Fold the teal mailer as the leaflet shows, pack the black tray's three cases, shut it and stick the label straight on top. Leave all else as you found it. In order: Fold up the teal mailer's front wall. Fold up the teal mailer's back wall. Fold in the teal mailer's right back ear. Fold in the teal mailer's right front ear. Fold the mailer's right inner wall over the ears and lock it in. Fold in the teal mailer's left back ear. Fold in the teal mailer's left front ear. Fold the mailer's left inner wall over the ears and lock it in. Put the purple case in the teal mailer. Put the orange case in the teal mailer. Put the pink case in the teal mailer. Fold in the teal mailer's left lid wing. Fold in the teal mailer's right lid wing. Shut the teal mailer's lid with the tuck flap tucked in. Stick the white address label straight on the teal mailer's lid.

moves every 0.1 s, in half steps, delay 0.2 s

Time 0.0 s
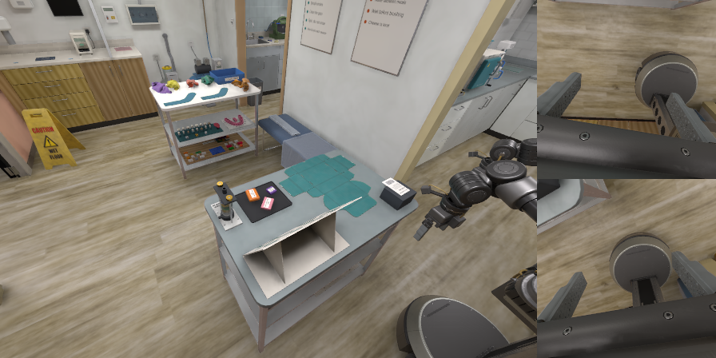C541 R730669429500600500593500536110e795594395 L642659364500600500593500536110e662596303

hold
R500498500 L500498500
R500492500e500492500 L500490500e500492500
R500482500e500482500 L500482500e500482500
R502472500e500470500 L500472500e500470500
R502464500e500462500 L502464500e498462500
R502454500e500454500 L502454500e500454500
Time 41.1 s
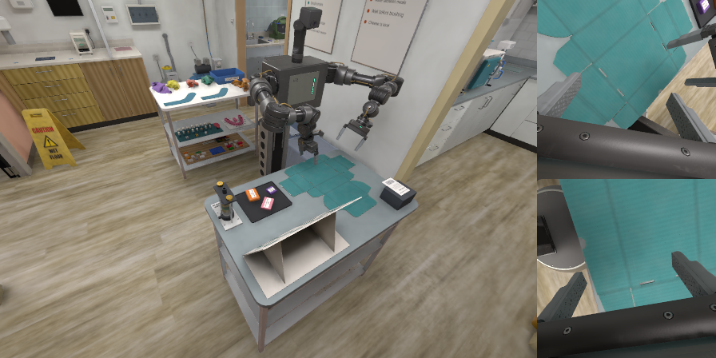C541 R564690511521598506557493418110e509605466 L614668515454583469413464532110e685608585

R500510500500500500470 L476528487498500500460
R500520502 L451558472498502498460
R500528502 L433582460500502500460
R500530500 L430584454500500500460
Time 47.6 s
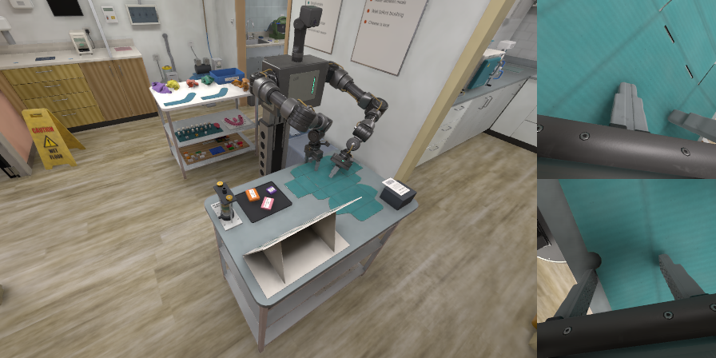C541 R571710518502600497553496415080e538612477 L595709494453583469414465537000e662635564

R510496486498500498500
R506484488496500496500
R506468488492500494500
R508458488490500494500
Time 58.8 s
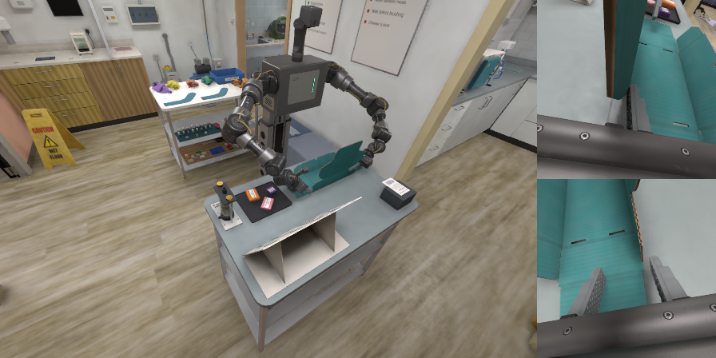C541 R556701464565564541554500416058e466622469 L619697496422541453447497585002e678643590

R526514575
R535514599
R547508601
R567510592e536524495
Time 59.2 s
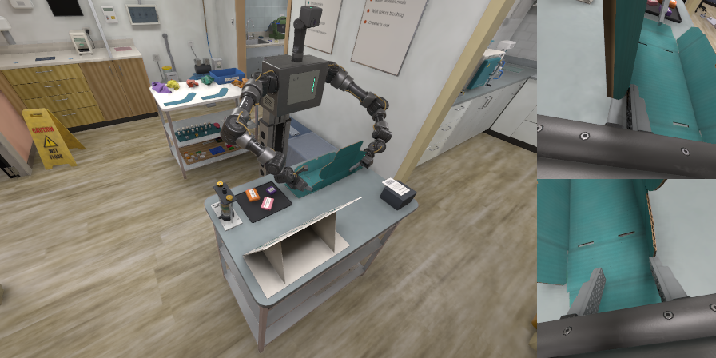C541 R558703471565565540552500415058e464624469 L620697497423542452446497584003e678643590

R578512563e556522490
R579508535e564516490
R575502518500500500500
R558500504
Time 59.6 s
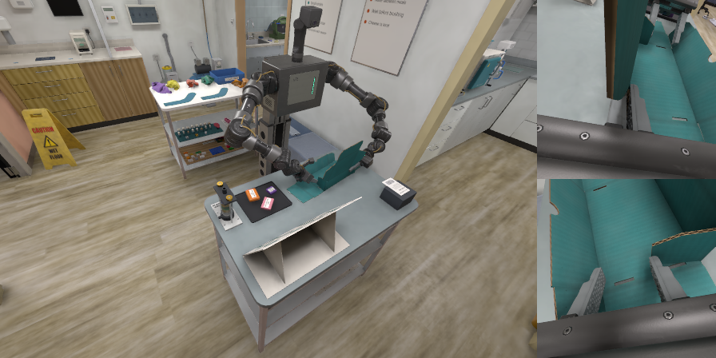C541 R572705488565564541554500416058e472629469 L619697496423541452446497584003e678644591

R540498501
R506484514496500504500
R477466531492500510500
R463450545489500516500
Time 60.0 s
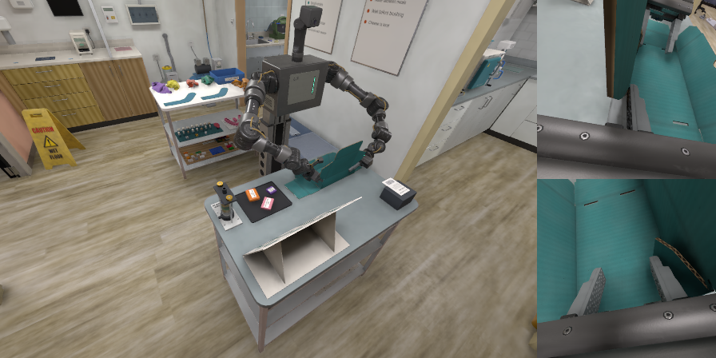C541 R580704489564565541553500415058e479630468 L619697496422541452447497585003e678643590

R466444553487500522492
R480444555485500529500
R492450556481500533486e567430482
R498468558475500531500e592436485
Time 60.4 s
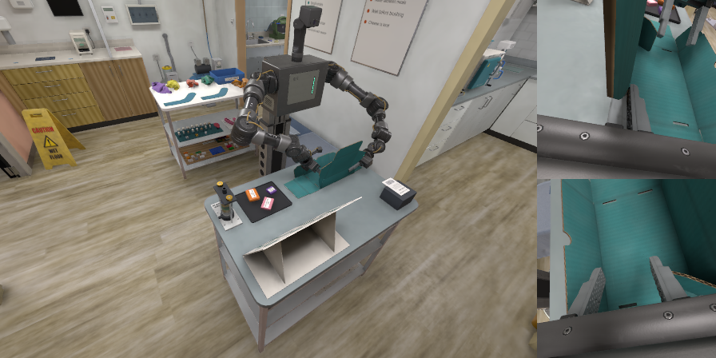C541 R574695497557574535553500415058e476623467 L619697496422541453447497585002e678643590

R496484560469500529500e608446490
R490496560467500523500e614454498
R490500552467502519500
R493514534476502511500
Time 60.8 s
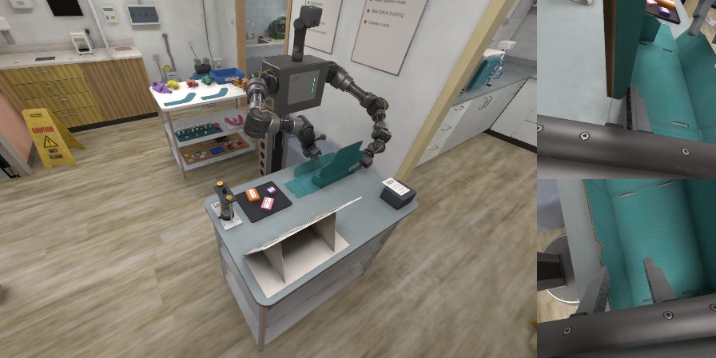C541 R573690509540590519553494415044e496610464 L619697496422541453447497585002e678644590

R500528514488500506500
R504534496496500504500
R507528484498500506482
R519516471494502512500
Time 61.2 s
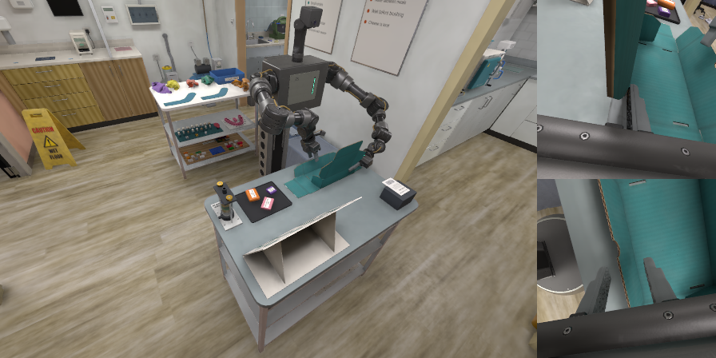C541 R572694513535593508553488416044e508609465 L619697497422541453447497585002e678644590

R529508461491502516500
R533502457494500508500
R529504457502500496500
R523510457508500486500
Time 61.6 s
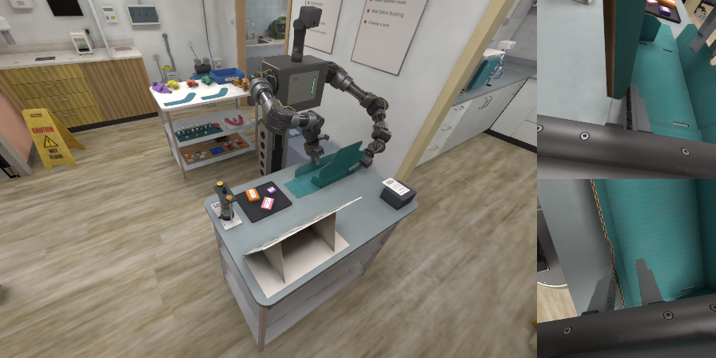C541 R577696507527596504553488416026e514607467 L619697497422541452447497585002e678644590

R521516457508498486500
R521522461506498490500
R521528467
R517534477e502518502
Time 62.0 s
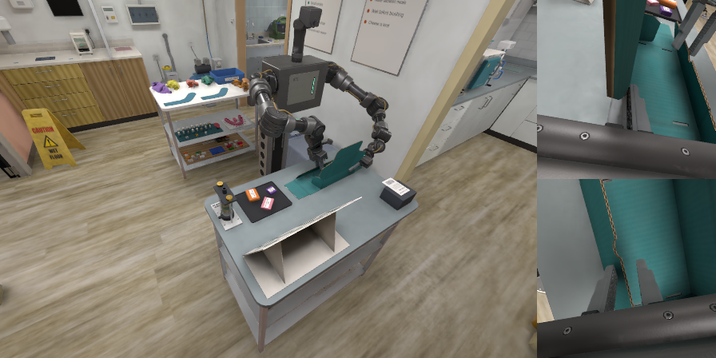C541 R580698499534593509553489416026e506612465 L619697496423542452446497584003e678644590

R510534486
R506530490
R504530492
hold
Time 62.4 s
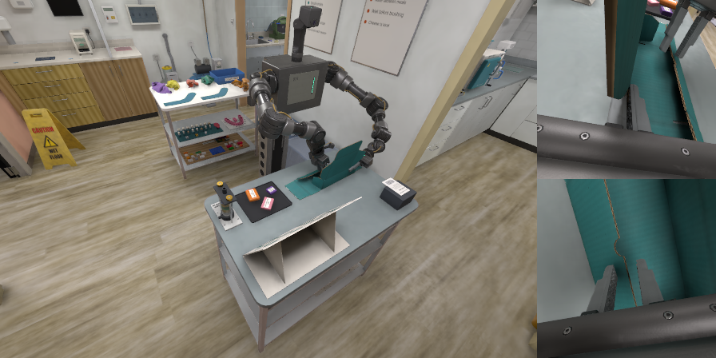C541 R582701497535593510553489416027e506613466 L619697497423541451446499584003e678644591

hold
hold
hold
hold
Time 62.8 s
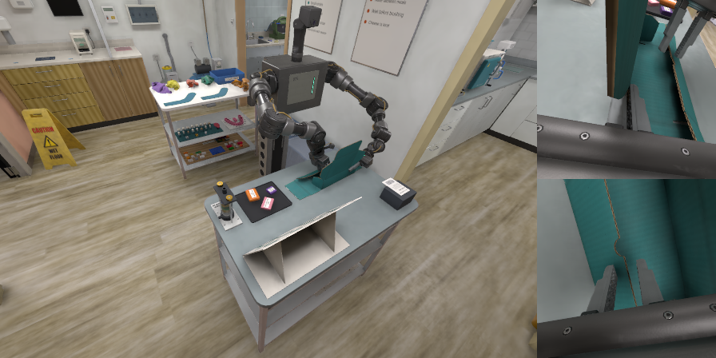C541 R582701497535593510553489416027e506614466 L619697497423541451446499584003e678644591

hold
hold
hold
hold
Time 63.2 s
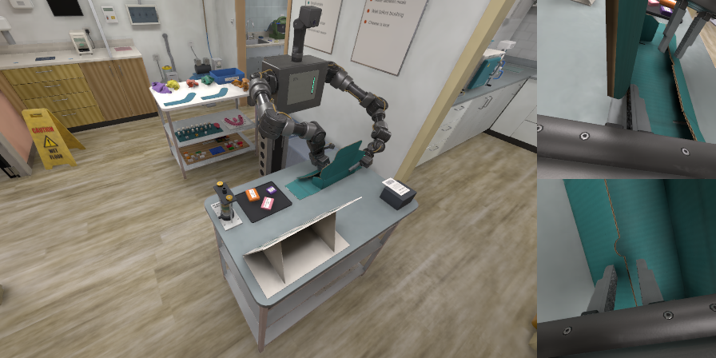C541 R583701497535593510553489416027e506614466 L619697497423541451446498584003e678644591

hold
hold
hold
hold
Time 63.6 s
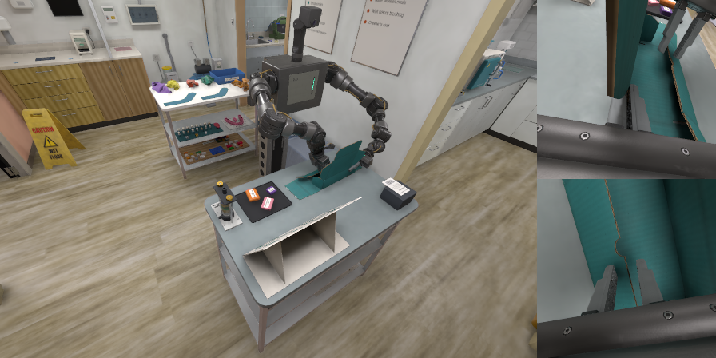C541 R583701497535593510553489416027e506614466 L619697497423541451446498584003e678644591

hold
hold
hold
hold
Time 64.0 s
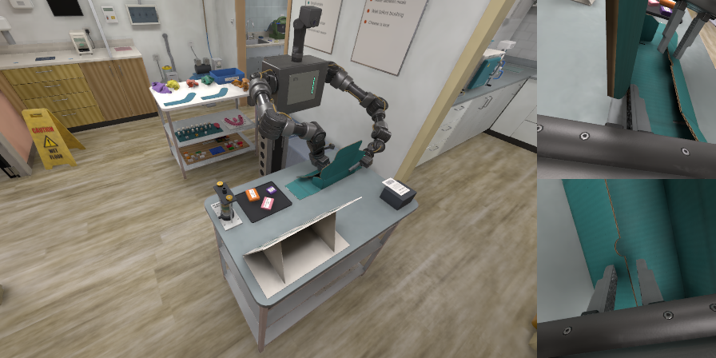C541 R583701497535593510553489416026e506614466 L619697497423541451446498584003e678644591

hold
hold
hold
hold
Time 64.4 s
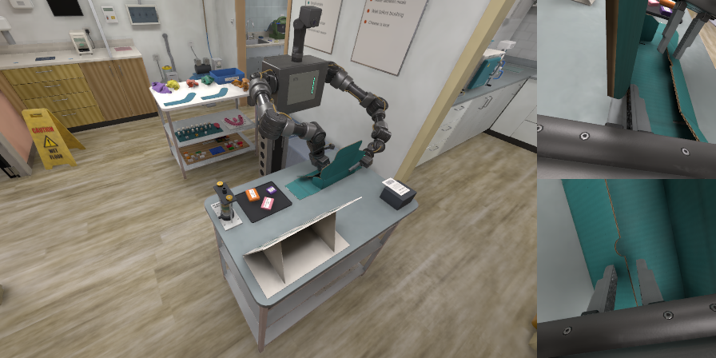C541 R583701497535593510553489416026e506614466 L619697497423541451446498584003e678644591

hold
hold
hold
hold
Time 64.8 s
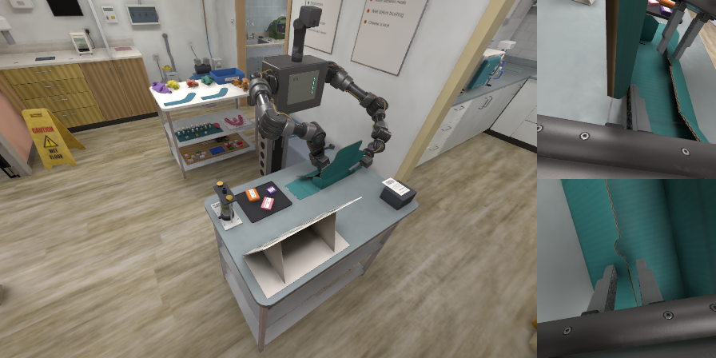C541 R583702496535593510553489416026e506614466 L619697497423541451446498584003e678644591

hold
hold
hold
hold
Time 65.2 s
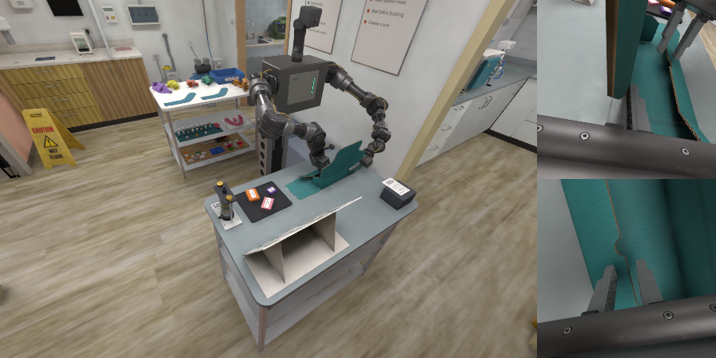C541 R583702496535593510553489416026e506614466 L619697497423541451446498584003e678644591

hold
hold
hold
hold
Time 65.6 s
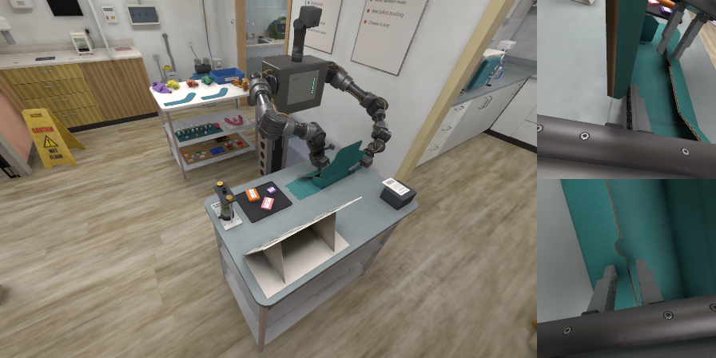C541 R583702496535593510553489416026e506614466 L619697497423541451446498584003e678644591

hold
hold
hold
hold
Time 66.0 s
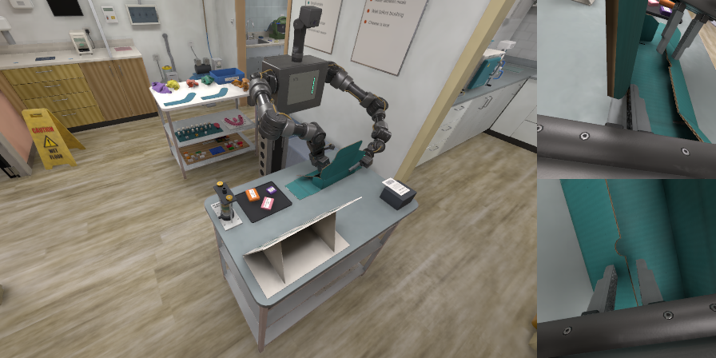C541 R583702496535593510553489416026e506614466 L619697497423541451446498584003e678644591

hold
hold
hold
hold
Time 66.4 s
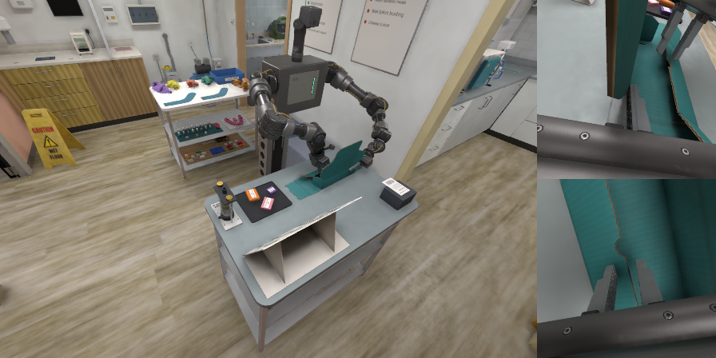C541 R583702496535593510553489416026e506614466 L619697497423541452446498584003e678644591

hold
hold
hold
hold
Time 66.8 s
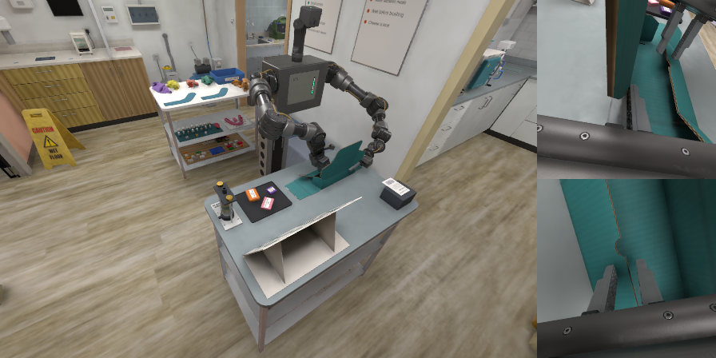C541 R583702496535593510553489416026e506614466 L619697497423541452446498584003e678644591

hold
R492508510
R485498523498500502500
R479484533
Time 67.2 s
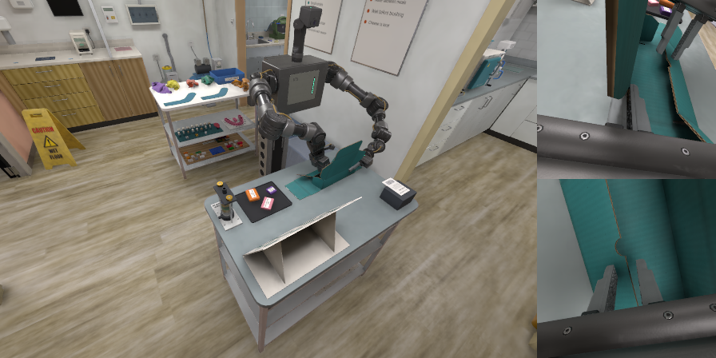C541 R583702496535593509553488416025e506614466 L619697497423541452446498584003e678644591

R479472533498500502525
R483460529
R487454524
R489450518
